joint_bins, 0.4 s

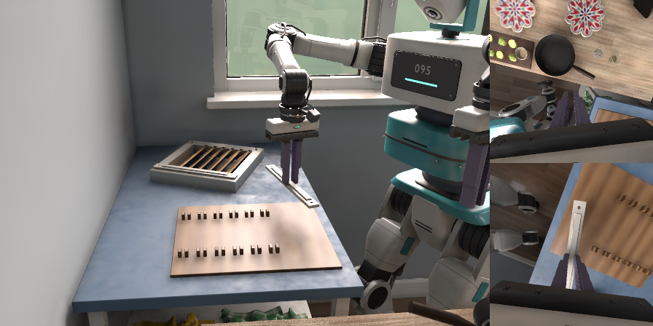R joints 103 33 -108 105 -82 76 -13, 438 -129 94, 0 0 -100, 99 -13 0, 15. L joints 102 73 -80 119 104 -106 -42, 360 329 222, 0 0 -100, 100 -1 0, 13. Torso joints 341. Base. Camera 1040 758 572, -43 -82 -38, -89 46 0

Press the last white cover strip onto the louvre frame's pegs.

136 184 118 144 123 131 51 0 128 128 128 128 128 129 128 26 129 128 128 128
